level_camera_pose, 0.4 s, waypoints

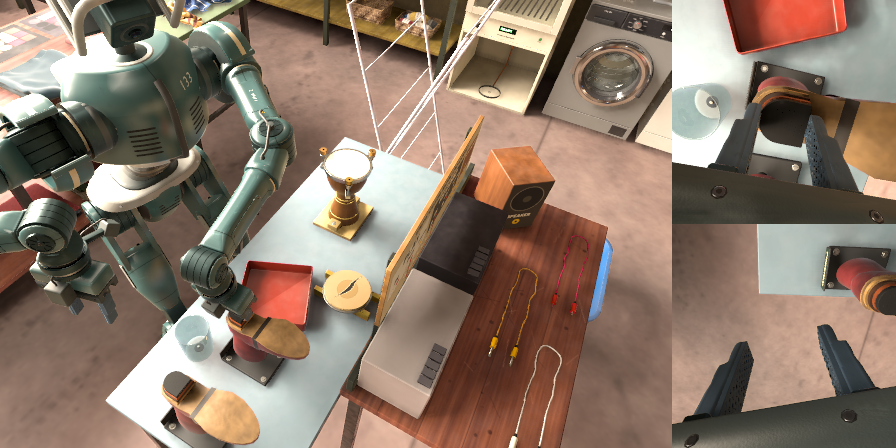R -388 709 404, -2 100 -7, 97 1 -24, 55. L -166 829 484, 12 97 20, 87 -1 -49, 38. Base. Camera 1697, 3 75 66, 100 -4 0
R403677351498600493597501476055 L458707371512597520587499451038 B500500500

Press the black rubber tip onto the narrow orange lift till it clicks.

L459710371512597520587499451025
